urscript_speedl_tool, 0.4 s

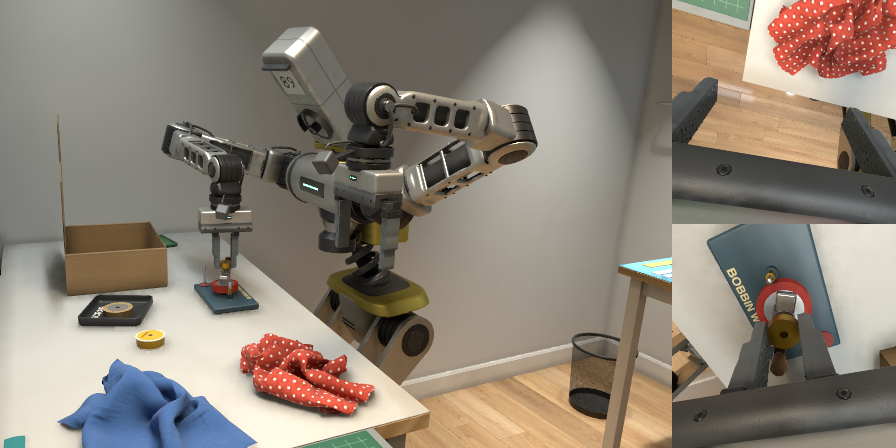R -228 388 1239, 0 100 0, -94 0 -34, 25. L 51 229 823, 0 100 0, -50 0 87, 110. Base. Camera 477, 1 23 97, 100 -5 0

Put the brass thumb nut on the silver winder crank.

speedl(in_tool([0.000, 0.000, 0.008, 0.00, 0.00, 0.26]), a=5) # right
rq_move(255) # right
speedl(in_tool([0.000, 0.000, 0.000, 0.00, 0.00, 0.00]), a=5) # left
rq_move(0) # left
set_base([0.000, 0.000, 0.000])
